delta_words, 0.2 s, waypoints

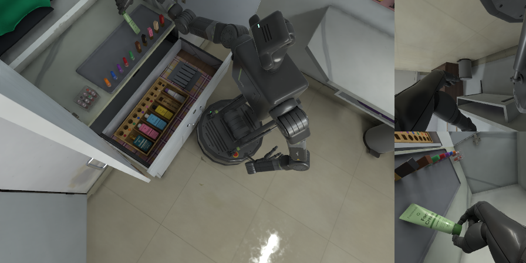R -349 977 997, -47 87 17, -50 -10 -86, 11, tips 15 29 124, 16 65 125, 6 45 63, -10 43 56, -22 42 51. L 617 1318 285, 71 -34 62, -57 -80 22, 96, tips 15 12 123, 21 -106 124, 4 -106 125, -13 -107 122, -28 -104 102. Base. Camera 1815, 7 95 29, 100 -7 0

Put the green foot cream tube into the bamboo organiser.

R right 8 up 39 near 30 tipaway 0 close 11t503520493i502482493m500500500r500500500l501499501 L right 0 B500500500
